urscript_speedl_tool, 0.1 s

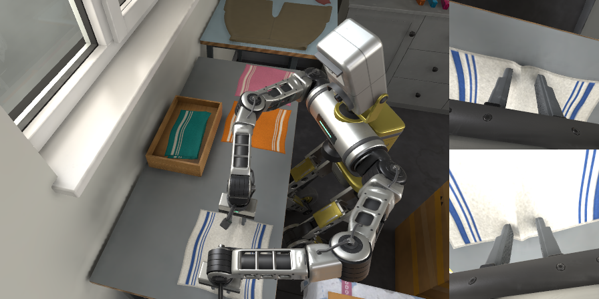R 39 917 429, 0 100 0, -97 0 23, 34. L -11 917 221, 0 100 0, -97 0 23, 34. Base. Camera 931, 0 78 62, 100 0 0

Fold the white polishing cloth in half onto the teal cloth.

speedl(in_tool([0.001, 0.004, 0.005, 0.00, 0.04, 0.00]), a=5) # right
rq_move(177) # right
speedl(in_tool([0.000, 0.000, 0.000, -0.02, 0.02, -0.01]), a=5) # left
rq_move(177) # left
set_base([0.000, 0.000, 0.00])
